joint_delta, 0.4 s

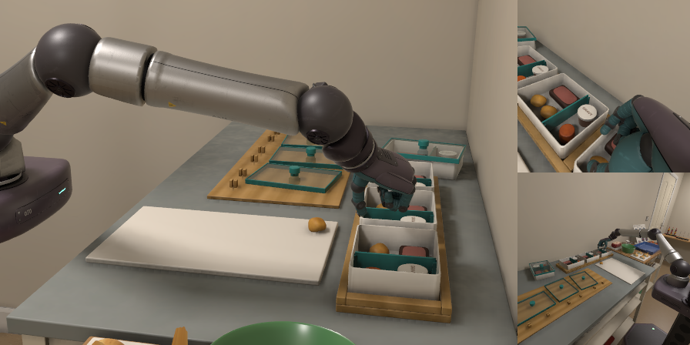R joints 32 66 49 48 -2 53 -32, 750 -4 950, -12 41 -90, 91 42 7, 23, tips 15 21 125, 15 73 126, 7 44 74, -10 40 66, -22 39 59. Torso joints 631. Base. Camera 793 -1044 1322, -21 93 -30, 98 22 0

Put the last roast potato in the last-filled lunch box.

R491353395732506243716499t500500500i500500500m500500500r500500500l500500500 B500500500
